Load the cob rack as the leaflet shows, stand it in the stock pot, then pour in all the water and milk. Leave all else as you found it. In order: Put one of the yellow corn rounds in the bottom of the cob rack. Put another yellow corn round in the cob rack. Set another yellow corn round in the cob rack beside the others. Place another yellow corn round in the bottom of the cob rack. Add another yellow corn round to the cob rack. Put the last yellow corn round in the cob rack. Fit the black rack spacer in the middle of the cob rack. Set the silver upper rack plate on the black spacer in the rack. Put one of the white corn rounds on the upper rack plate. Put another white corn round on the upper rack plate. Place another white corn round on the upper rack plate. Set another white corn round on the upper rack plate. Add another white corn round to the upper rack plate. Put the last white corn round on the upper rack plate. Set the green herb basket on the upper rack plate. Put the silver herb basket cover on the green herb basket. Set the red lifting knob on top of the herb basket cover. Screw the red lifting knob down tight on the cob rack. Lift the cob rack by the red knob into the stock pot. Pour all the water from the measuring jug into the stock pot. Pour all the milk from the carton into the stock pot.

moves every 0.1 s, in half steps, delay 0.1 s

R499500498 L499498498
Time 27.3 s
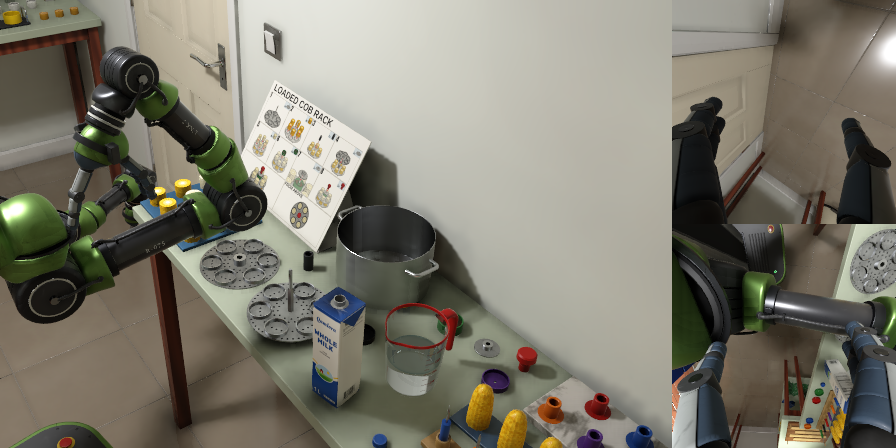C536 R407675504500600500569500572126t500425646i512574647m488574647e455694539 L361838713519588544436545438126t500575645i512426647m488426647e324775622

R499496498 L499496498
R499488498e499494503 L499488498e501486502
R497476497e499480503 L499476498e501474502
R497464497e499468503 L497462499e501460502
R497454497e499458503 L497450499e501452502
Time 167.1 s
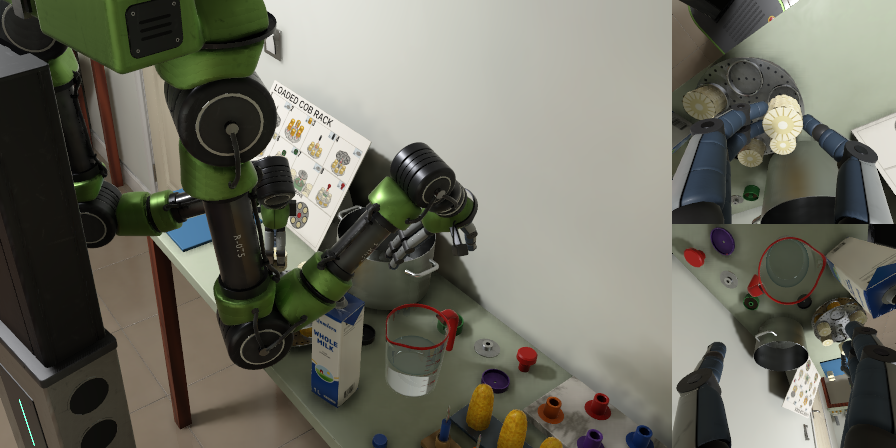C536 R547688493491594534404501472126t500425645i512574647m488574647e473692448 L475731544500600500497500600034t500526645i512475646m488474647e391692522

hold
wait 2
L496514501
L496530501
L496542501
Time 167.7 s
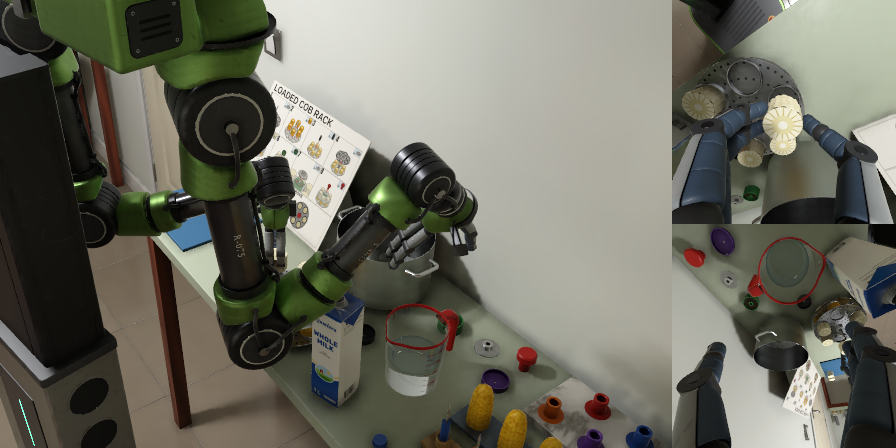C536 R547688493491594534404501472126t500425645i512574647m488574647e473692448 L475732544500600500497500600034t500526645i512475646m488474647e391692522

L497544499500502500500
L497538499
L497532499t500491498i500507498m500508498
L498520501t500497499i500503499m500503499
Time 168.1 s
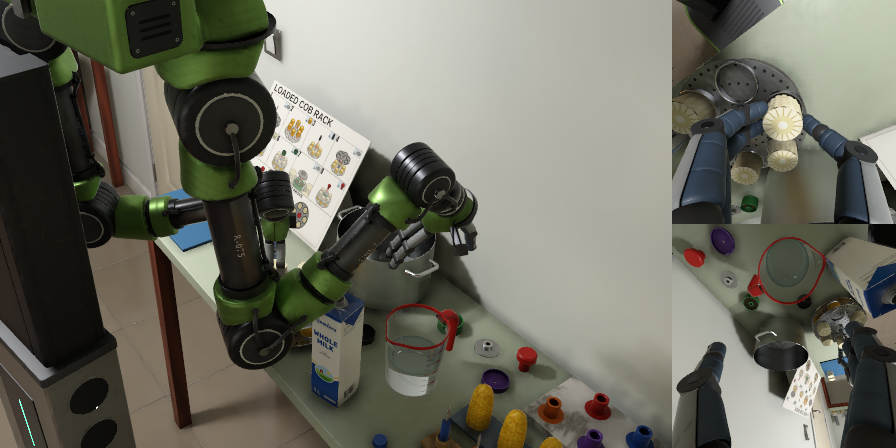C536 R547688493491594534404501472126t500425645i512574647m488574647e473692448 L475739544500600500498500600034t500526645i512475646m488474647e389692522

Lt500501500i500499500m500499500
Lt500502500i500498500m500498500
L497496499t500503500i500497500m500497500
L497476499t500504500i500496500m500496500
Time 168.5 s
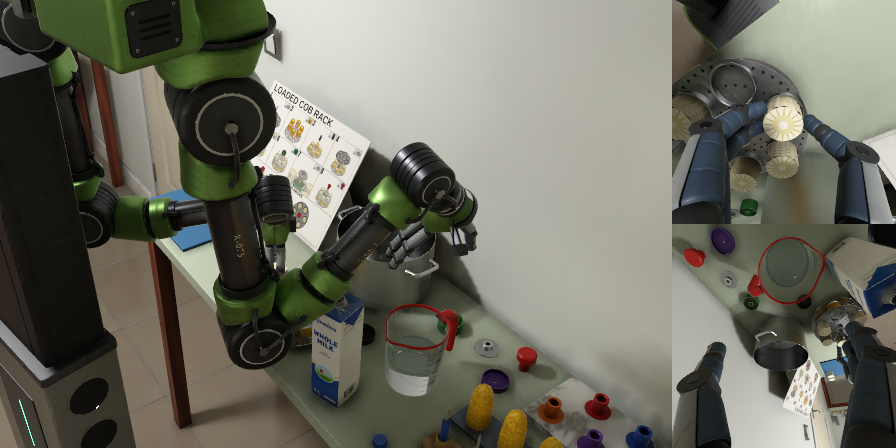C536 R547688493491594534404501472126t500425645i512574647m488574647e473692448 L475741545500600500498500600039t500529645i512473646m488472647e389692521

L496452501t500504500i500495500m500496500
L492420513t500504500i500494500m500495500
L483408533t500503500i500496500
L470430564
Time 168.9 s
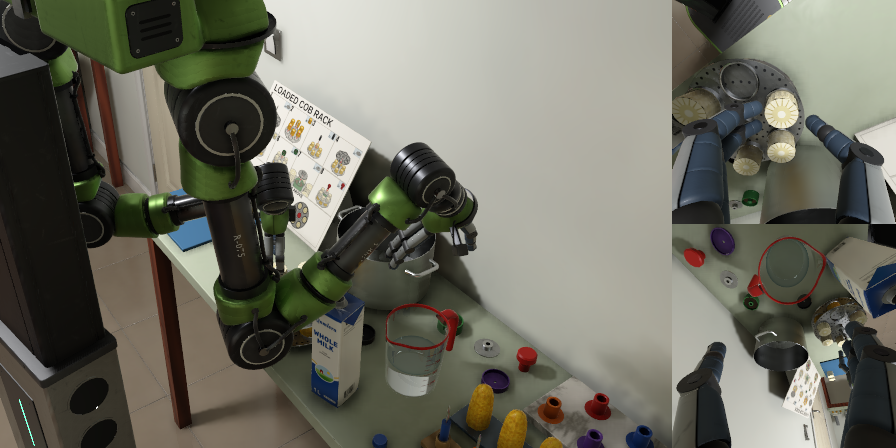C536 R547688493491594534404501472126t500425645i512574647m488574647e473692448 L474732546500600500498500600048t500533645i512468646m488468647e390692522

L456470595
L446504615
L442518623
L442522623
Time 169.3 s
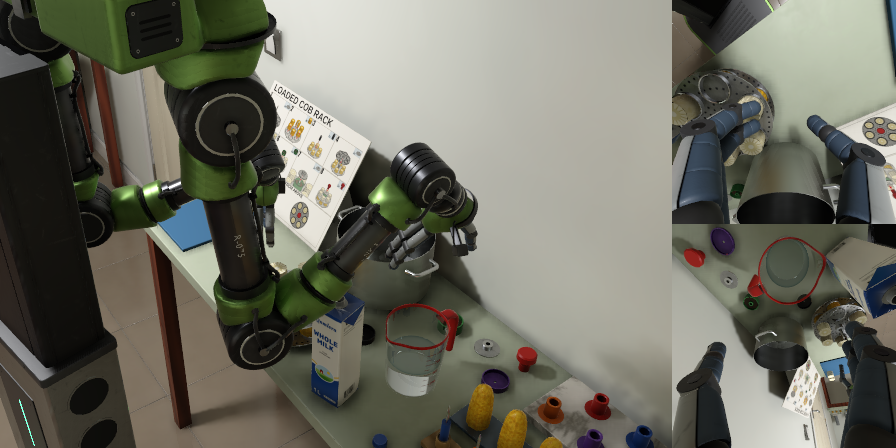C536 R547688493491594534404501472126t500425645i512574647m488574647e473692448 L467727561500600499498501600051t500534645i512467646m488466646e388692522

L442524623
L444524622
L444524622
L444524622
